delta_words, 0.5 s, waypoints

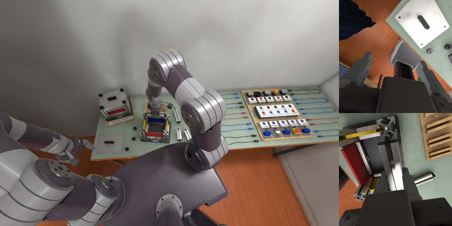R -78 735 409, 0 100 0, 7 0 100, 29. L -439 673 146, -1 100 0, 79 0 61, 94. Base. Camera 890, 0 87 49, 100 0 0

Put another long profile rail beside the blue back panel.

R down 12 close 9 L right 1 B500501500
